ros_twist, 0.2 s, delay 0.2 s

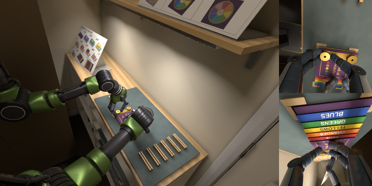R 561 116 937, -4 67 -74, -100 -6 1, 15, tips 0 -16 145, 12 16 146, -12 16 147. L 503 190 933, 0 -1 -100, 99 12 0, 21, tips 0 20 145, 12 -18 146, -12 -17 146. Camera 263 -350 1527, 44 66 -61, 87 -48 11

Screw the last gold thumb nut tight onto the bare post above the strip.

right_twist: {linear: {x: 0.000, y: 0.000, z: 0.000}, angular: {x: 0.00, y: 0.00, z: 0.00}}
right_gripper: {position: 0.016}
right_thumb: {thumb_x: 0.000, thumb_y: 0.000, thumb_z: 0.000}
right_index: {index_x: 0.000, index_y: 0.000, index_z: 0.000}
right_middle: {middle_x: 0.000, middle_y: 0.000, middle_z: 0.000}
left_twist: {linear: {x: -0.002, y: 0.000, z: 0.001}, angular: {x: -0.01, y: 0.03, z: 2.00}}
left_gripper: {position: 0.026}
left_thumb: {thumb_x: 0.000, thumb_y: 0.000, thumb_z: 0.000}
left_index: {index_x: 0.000, index_y: 0.000, index_z: 0.000}
left_middle: {middle_x: 0.000, middle_y: -0.002, middle_z: 0.005}
